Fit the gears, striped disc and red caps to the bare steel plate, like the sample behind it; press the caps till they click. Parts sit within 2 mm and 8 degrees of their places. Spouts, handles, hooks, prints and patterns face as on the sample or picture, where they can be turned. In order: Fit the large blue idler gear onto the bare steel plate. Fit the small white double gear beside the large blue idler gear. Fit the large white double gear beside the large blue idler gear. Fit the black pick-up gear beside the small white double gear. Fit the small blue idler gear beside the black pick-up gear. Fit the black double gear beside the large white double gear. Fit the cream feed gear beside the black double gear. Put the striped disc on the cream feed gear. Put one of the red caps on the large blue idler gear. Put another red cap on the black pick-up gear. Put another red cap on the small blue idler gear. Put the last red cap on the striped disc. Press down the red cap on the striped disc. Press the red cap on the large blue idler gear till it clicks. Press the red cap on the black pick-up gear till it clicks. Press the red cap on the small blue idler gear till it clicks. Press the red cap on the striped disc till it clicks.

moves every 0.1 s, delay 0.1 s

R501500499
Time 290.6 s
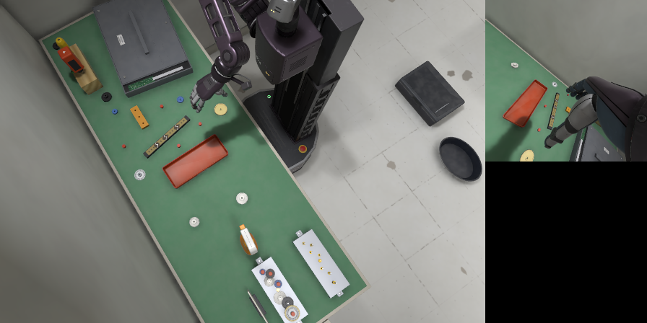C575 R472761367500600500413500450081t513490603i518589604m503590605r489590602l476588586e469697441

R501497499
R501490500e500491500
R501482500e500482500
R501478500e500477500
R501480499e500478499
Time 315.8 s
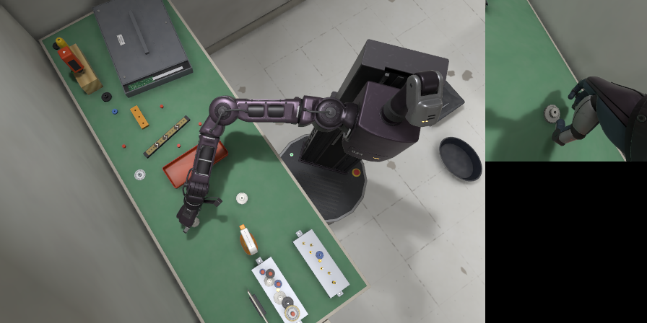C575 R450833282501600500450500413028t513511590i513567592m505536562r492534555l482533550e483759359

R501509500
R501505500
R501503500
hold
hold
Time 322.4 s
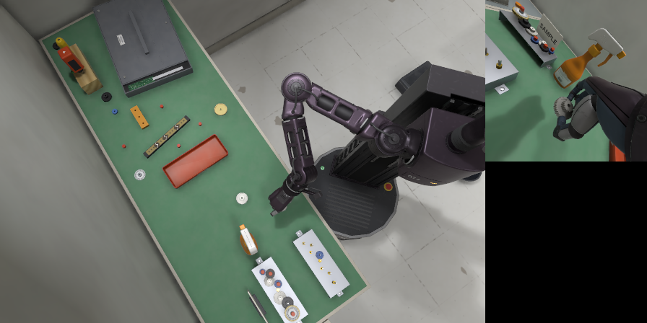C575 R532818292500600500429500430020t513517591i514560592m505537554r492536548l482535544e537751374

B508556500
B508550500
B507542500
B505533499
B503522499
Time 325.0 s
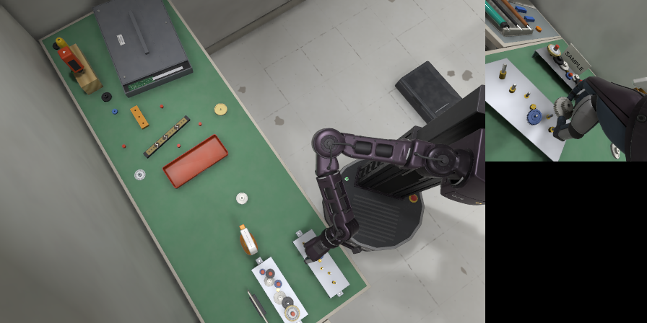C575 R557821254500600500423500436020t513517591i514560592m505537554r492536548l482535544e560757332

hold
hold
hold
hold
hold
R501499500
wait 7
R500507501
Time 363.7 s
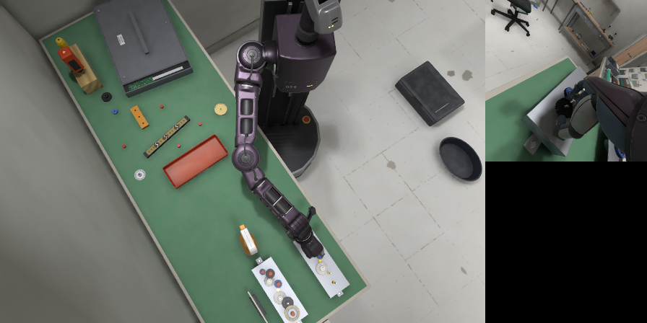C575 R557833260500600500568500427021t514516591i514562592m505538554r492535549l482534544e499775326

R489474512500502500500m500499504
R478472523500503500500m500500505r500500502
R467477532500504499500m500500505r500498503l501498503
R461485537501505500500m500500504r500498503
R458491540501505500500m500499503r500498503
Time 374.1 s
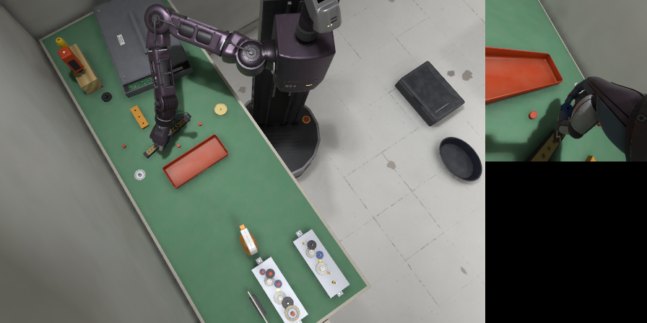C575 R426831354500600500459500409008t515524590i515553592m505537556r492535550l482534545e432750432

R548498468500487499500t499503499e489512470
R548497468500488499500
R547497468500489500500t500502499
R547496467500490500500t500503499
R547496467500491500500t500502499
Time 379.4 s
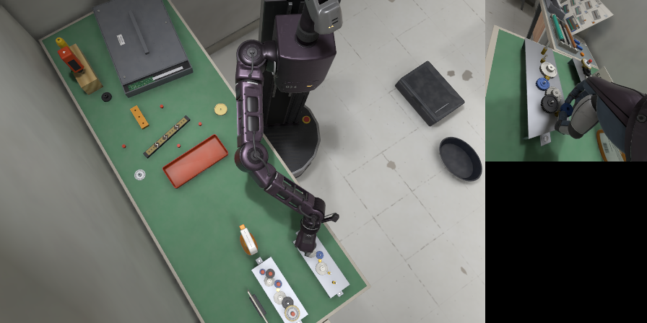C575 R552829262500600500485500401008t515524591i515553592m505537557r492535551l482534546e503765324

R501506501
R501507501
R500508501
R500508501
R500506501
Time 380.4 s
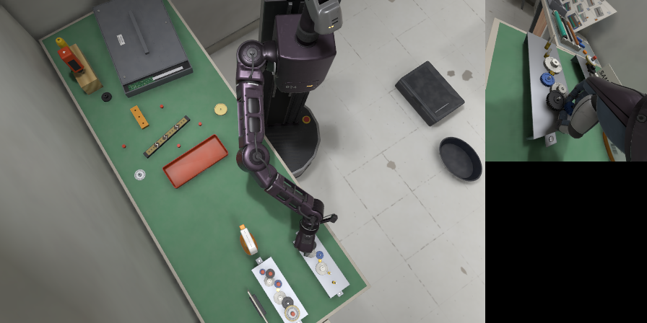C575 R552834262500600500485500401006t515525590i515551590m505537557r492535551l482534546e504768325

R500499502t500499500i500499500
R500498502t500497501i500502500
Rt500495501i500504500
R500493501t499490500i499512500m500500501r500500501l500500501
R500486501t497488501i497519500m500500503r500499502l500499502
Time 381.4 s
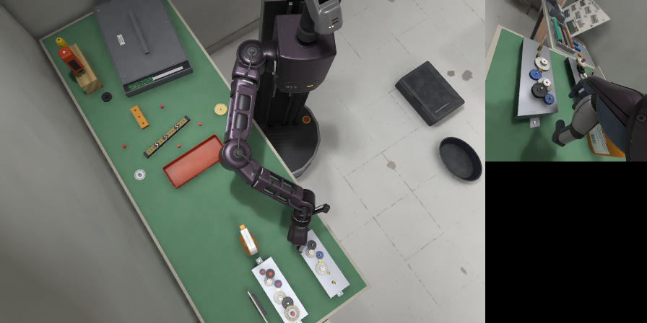C575 R543823269500600500492500400030t513510591i513570591m505536561r492534554l482533549e490761325

R455499538501489500500
R456502538501490501500
R455504538501491502500l500500501
R455505538501492502500
R455506537501492501500
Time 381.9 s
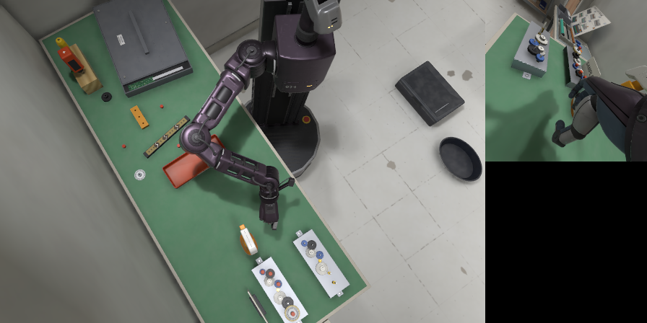C575 R519823288499600499509500400031t513510591i513570591m505536562r492534555l482533550e461758336

R455506537500493501500e457497541
R456505537500495502500
R455504536500496502500
R454505536500497502500
R455504535
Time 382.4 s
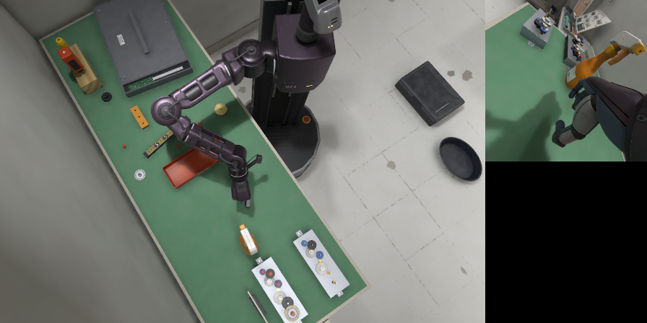C575 R495826306497600499519499402031t513510591i513570591m505536562r492534555l482533550e438757359

R454504535500500502500
R455503534500501502500
R454503534500502502500
R454503533500503502500
R453503532501505502500
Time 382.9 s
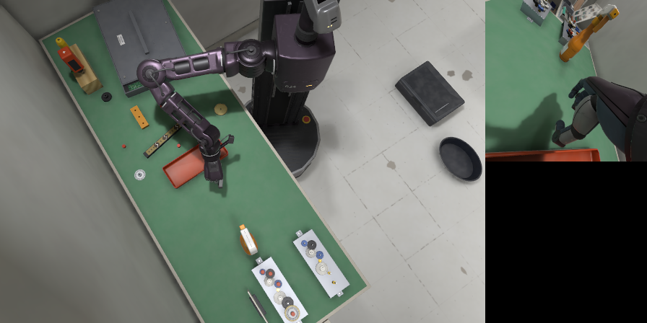C575 R470828324494600498518499402031t513510591i513570591m505536562r492534555l482533550e426758390

R452502532501506502500e503499559
R452501532500507502500e506496556
R453501532500509502500e509494550
R453501532500510502500
R453500531500511502500
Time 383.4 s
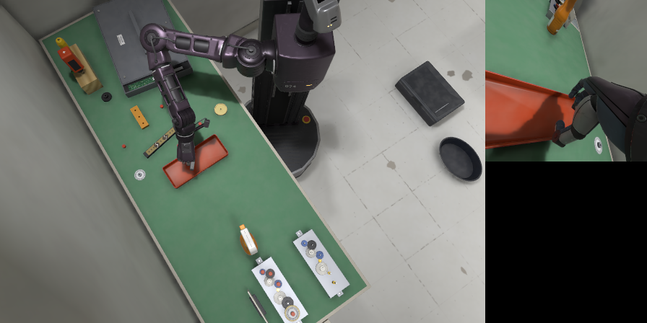C575 R445829341491600499506500400031t513510591i513570591m505536562r492534555l482533550e428756420

R452499531500512502500
R453499531501513502500
R453499532501514502500
R454499532500514502500
R455498531500515502500e508490513
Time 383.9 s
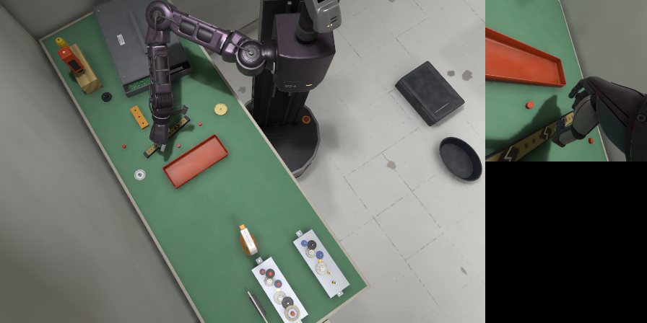C575 R420828358488599502483500401031t513510591i513570591m505536562r492534555l482533550e434748435

R456498531501515502500e506492509
R457497531501515502500e505493507
R459497530501515502500
R461497529501516502500
R462497529501516501500
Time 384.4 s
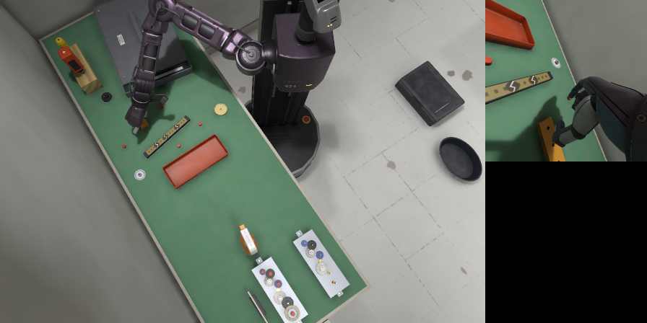C575 R396827375487599506457500410031t513510591i513570591m505536562r492534555l482533550e437743440

R463497529501515501500
R464497529501515502500
R465498529501515502500
R465498529501515501500e495497489
R465499529501516501500e495508494
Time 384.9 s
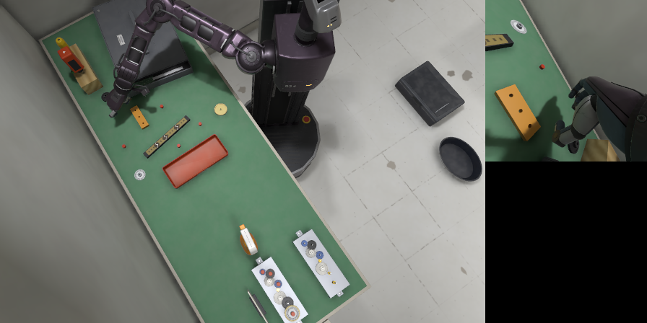C575 R377826391488599511434500425031t513510591i513570591m505536562r492534555l482533550e436739437

R466501528500516501500e497517500
R467503530500515500500
R470506528500514500500
R474511524500513500500
R481514517501510501500
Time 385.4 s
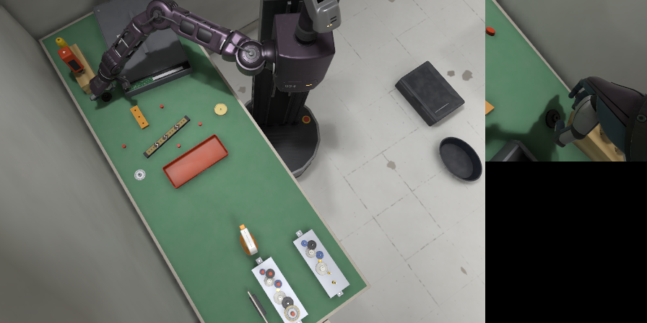C575 R360828406491599514416500445031t513510591i513570591m505536562r492534555l482533550e434747436

R490516509501505501500
R497514503
R500510500
R501506499
R502503499
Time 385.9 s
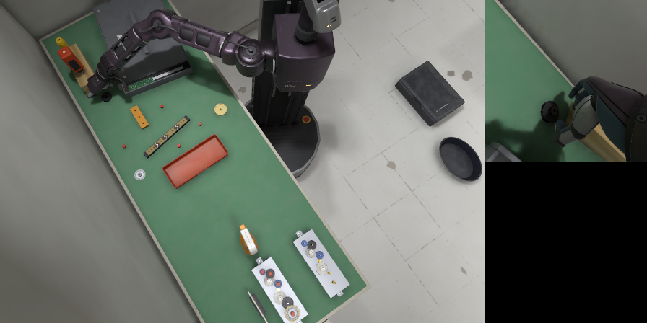C575 R355835410492599515413500451031t513510591i513570591m505536562r492534555l482533550e433757434

R502501498
hold
hold
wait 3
R503499498
R503499497
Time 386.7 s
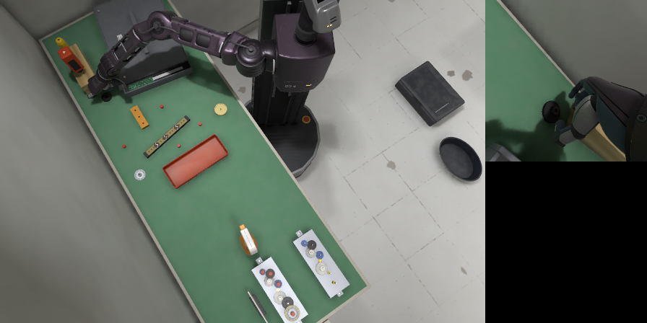C575 R355836410492599515413500451031t513510591i513570591m505536562r492534555l482533550e433757433

hold
hold
hold
R502508499
R502516499
R502518498
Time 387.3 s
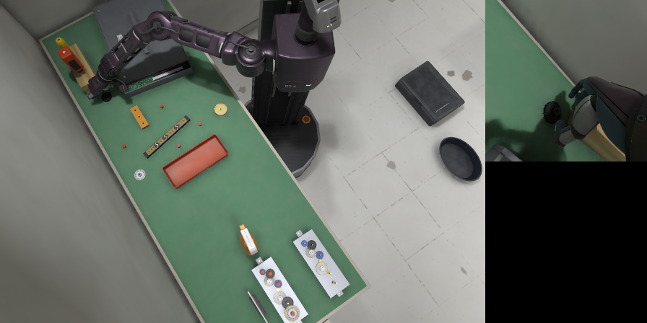C575 R355837410492599515413500451031t513510591i513570591m505536562r492534555l482533550e433758433

R502516499
R502511499
R502507499
R502503498
hold
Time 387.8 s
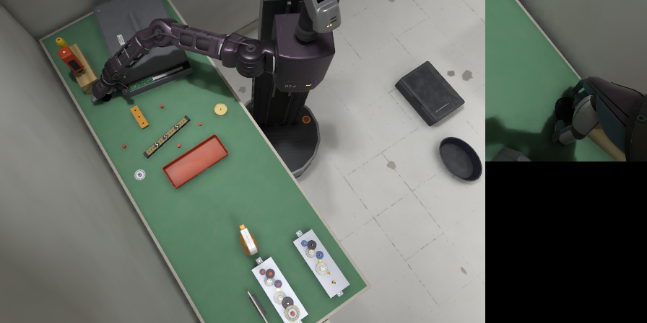C575 R355845409492599515413500451031t513510591i513570591m505536562r492534555l482533550e433765431

hold
Rt500503500i500495501
Rt500505500
hold
Rt501504500i501495500
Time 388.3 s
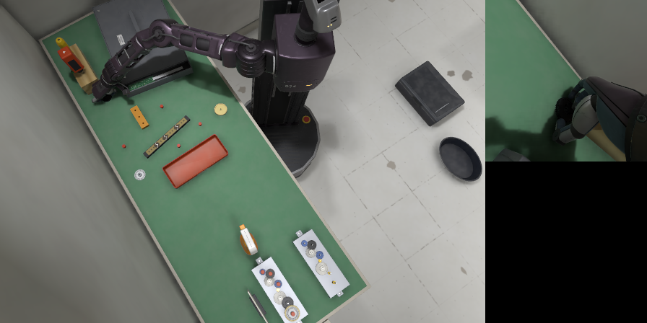C575 R355845409491599515413500451026t513513591i513567591m505536562r492534555l482533550e432765431

Rt501503500i501495500
Ri501495500
Rt500498500i500499500
Rt499500499i500497499m500500499r500500499l500500499
Rt500502499i501496499m500500497r500500497l501500498
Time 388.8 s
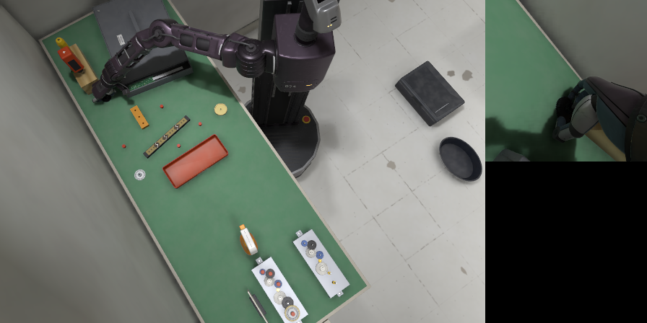C575 R355845409491599515413500451023t514514591i513564591m505536562r492534555l482533550e432765431

hold
R502500499t500504500i500496500m500500497l501500498
Rm500500497r500500498l500500498
Rr500500498l500500498
Rt501504499i501495499m500500497r499500498l500500498
R502496499r499500498l500500498
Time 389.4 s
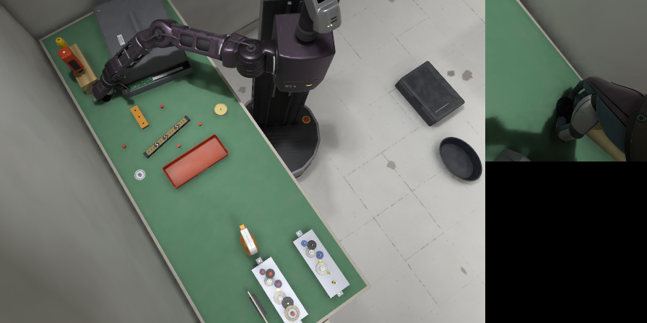C575 R355845409491599515413500451022t513515591i514563591m505537557r492534551l482533547e432765431

R502490499l500501498
R502480498
R503470497t500503500i500497500m500501500r500501499
R505463494500498500500t500502500r500502500
R507459490500496500500m500500501l500500501
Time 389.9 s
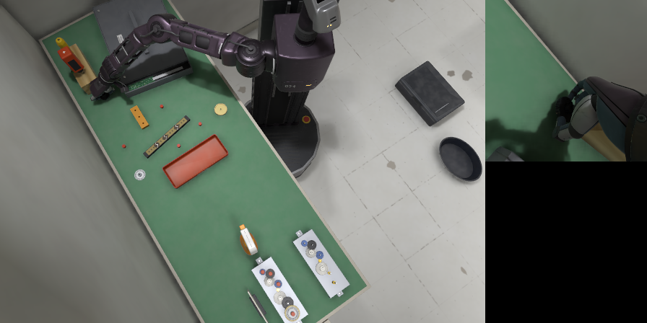C575 R356838409492599515413500451022t514516590i514562591m505537555r491534549l482534545e432758432

R507460488500496500500m500500502r500501501
R507464488500496500500t500503499
R506473490500497500500i501496499
R505481493500498500500t500504499i501495499m500500499
R503489495r500500499l500500499
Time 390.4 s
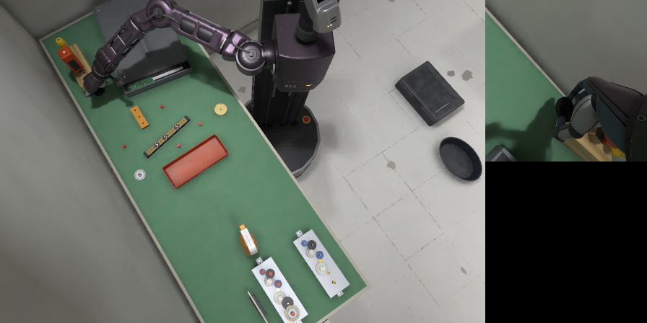C575 R358820404491598515416500446022t514515591i514563592m505537557r492535550l482534545e435745436

R502495497500499500500t500503499i500496499
Rr500499500l501500500
Rm500500501r500500501
hold
hold
hold
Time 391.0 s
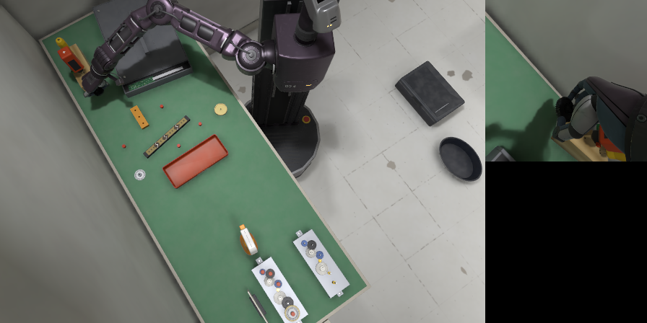C575 R359817403491599514417500444022t514516591i514562592m505537557r492535550l482534545e435743437

R502500500
hold
R501500499
hold
hold
hold
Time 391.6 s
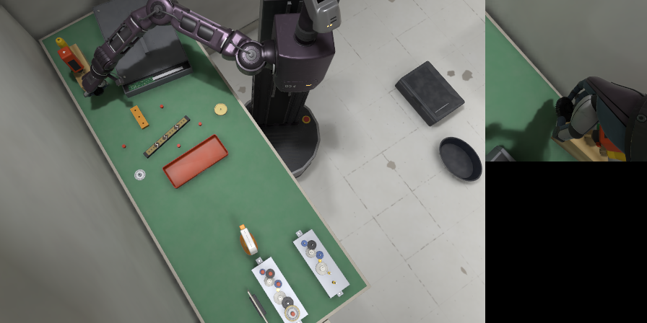C575 R358817403491599514417500444022t514516591i514562592m505537557r492535550l482534545e435743437

B501502499
B503508498
B505518496
B508528493
B512536491
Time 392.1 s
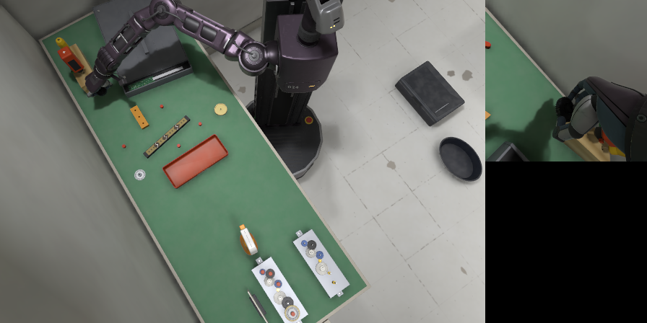C575 R363818403491599514416501445022t514516591i514562592m505537557r492535550l482534545e439743436

B515544489
B516549487
B517555485
B519559485
B521563484
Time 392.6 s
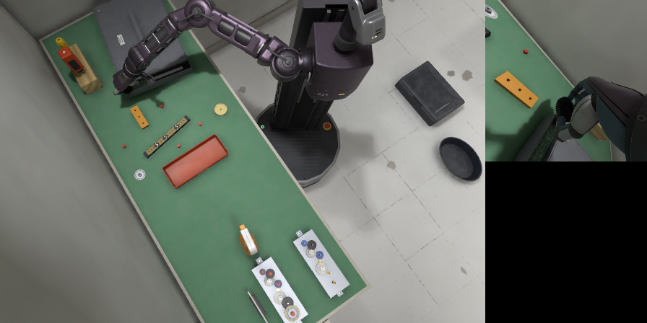C575 R390817405492599515414500449022t514516591i514562592m505537557r492535550l482534545e465743434

B521563484
B521563484
B520563484
B520561484
B518556485
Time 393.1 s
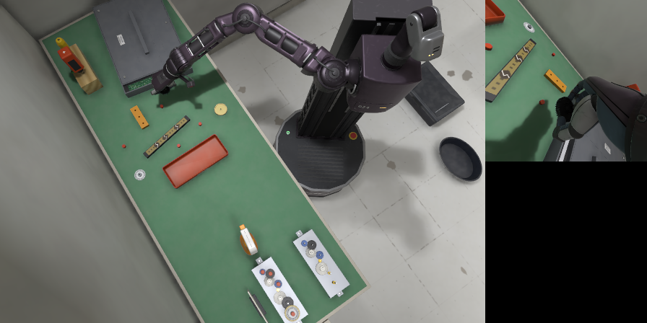C575 R425817404492599516411500455022t514516591i514562592m505537557r492535550l482534545e502743429

B517552487
B514545489
B512538490
B510530492
B507521495
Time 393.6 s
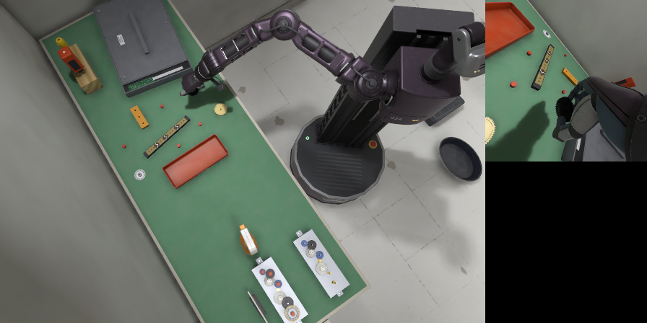C575 R450817403493598516409500459022t514516591i514562592m505537557r492535550l482534545e529744424

B504512497
hold
hold
hold
hold
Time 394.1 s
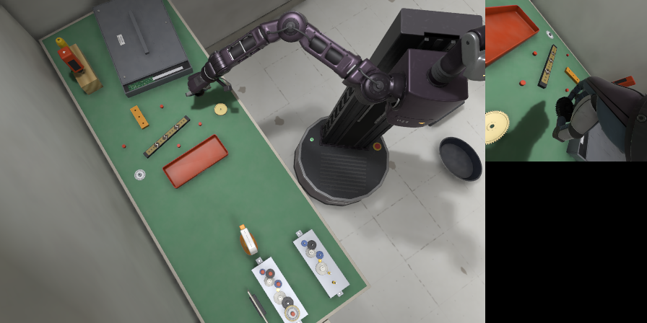C575 R454818402493599516409500459022t514516591i514562592m505537557r492535550l482534545e536744422

hold
hold
hold
hold
hold
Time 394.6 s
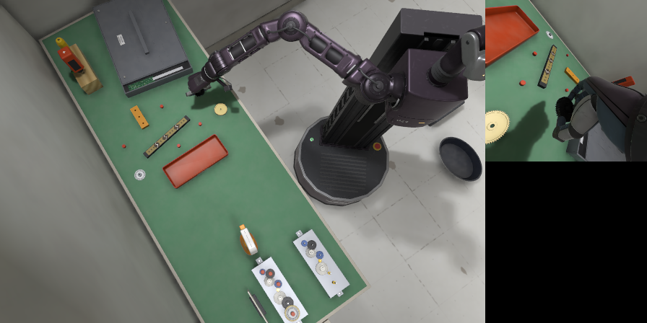C575 R454817402493599516409500459022t514516591i514562592m505537557r492535550l482534545e536743422

hold
R505499490500499500500
R508498479500498500500
R513498466500496500500
R517497456500495500500
R521498449500494500500e494485485
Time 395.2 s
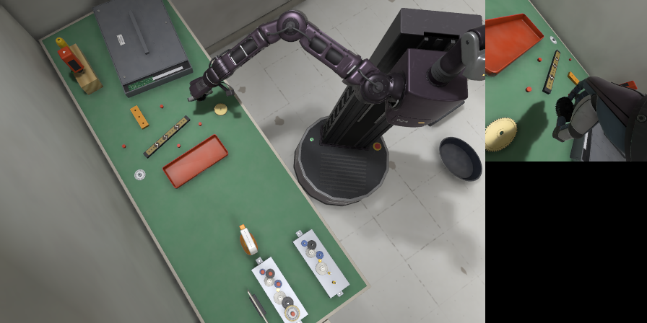C575 R457817395493599515410500457022t514516591i514562592m505537557r492535550l482534545e535739419

R523498446500494500500e495495490
R524498446499494500500e496503495
R525497445499494500500i501495498
R526497446500493500500t499504500m500500499r500500499
R527497446500493500500i501494498l500500499
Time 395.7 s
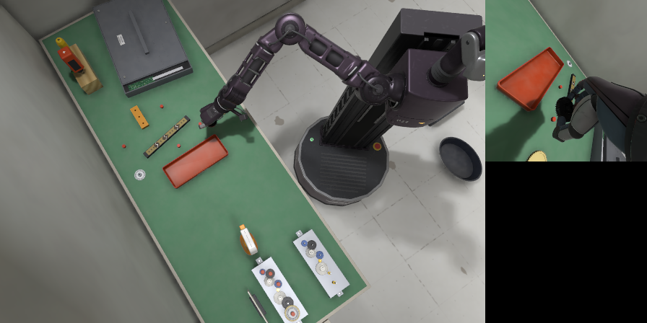C575 R468816368491599514415500447022t514516591i514562591m505537557r492535550l482534545e532736415

R527498448500494500500m500500498r500500498l500501499
R528498448500494500500t500505499
R529498448500493500500r500501499
R530498449500493500500t501504499i501496499
R531497450500493500500
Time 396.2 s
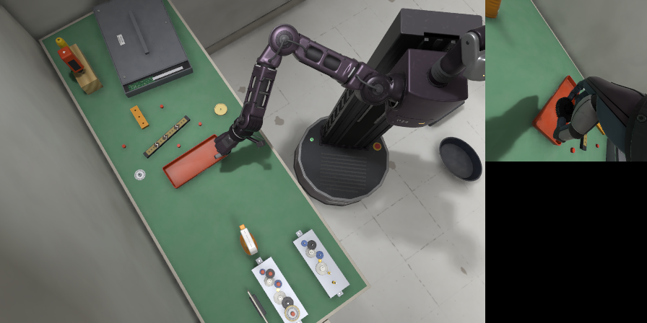C575 R482814341489598513422500438022t513515591i514562591m505537555r492535549l482535544e527741407

R532497450500494500500t500503499i500497499m500500501r500500501
R532498451500494499500t500503499r500499501l500499501
R533498451499493500500m500500502
R534498452499493500500r500499501
R535497452500494500500
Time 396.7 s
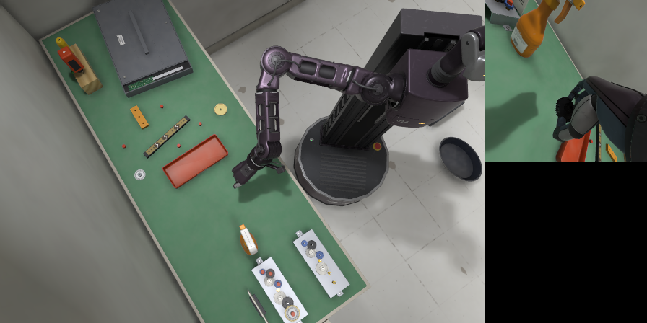C575 R498813315488599512430500429022t513515591i514562591m505537556r492535549l482534545e521748392

R536497453500494500500
R536497454500493500500
R537498455500493500500
R538497455500494500500
R539497455500494500500e507514454
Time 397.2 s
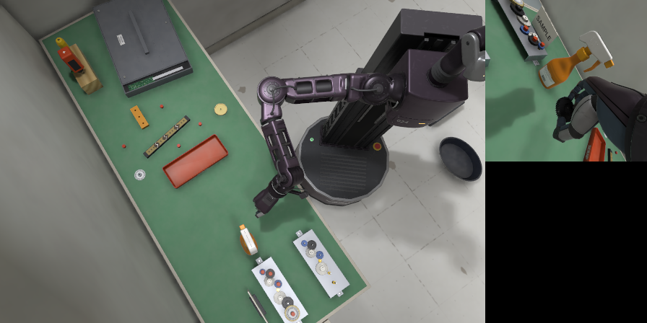C575 R516812291487599510438500421022t513515591i514562591m505537557r492534550l482534545e519759371

R540497456500493500500
R540497458499493500500e513507455
R541498459499494500500e516501454
R542497459499494500500e519493453
R543498459500493500500e521487455
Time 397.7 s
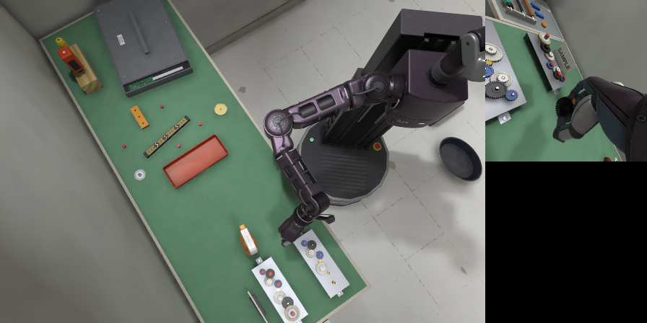C575 R536811268486599509448500415022t513515591i514562591m505537557r492534550l482534545e525764346

R543499460500493500500e525484455
R544500462500494500500e529482456
R544501463499494500500e531486460
R544504464499493500500t501504499i501495499e533495464
R538509469499494500500m500500499
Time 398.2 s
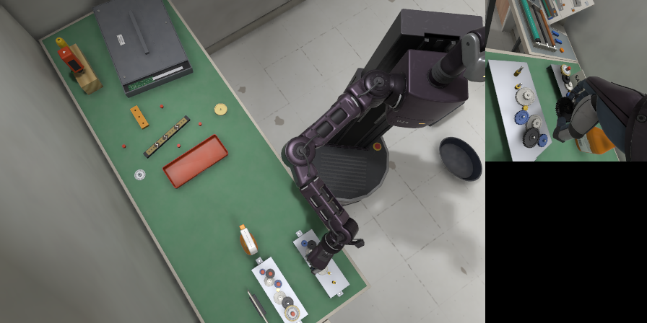C575 R559811247485599507458500409022t513515591i514562591m505537557r492534550l482534545e539756323

R532513476499496500500t501505499r500501499l500501499
R520516486499497500500t500505499m500500498
R510516494t500504499
R503512499t500503499i500497499
R501508501500500500500m500500501r500500501l501499501
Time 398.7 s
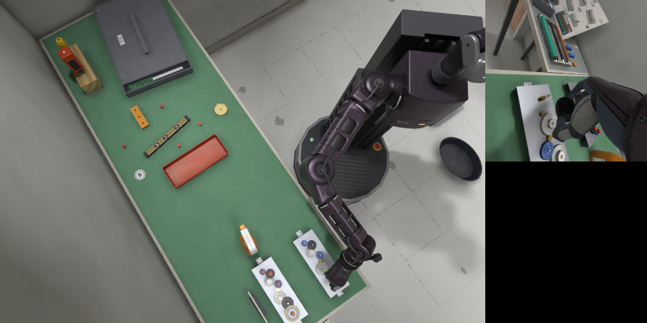C575 R572818236484599506464500407022t514515591i514562591m505537555r492535549l482535544e551760312

R501504501m500500502
R501502501
hold
R501500501
hold
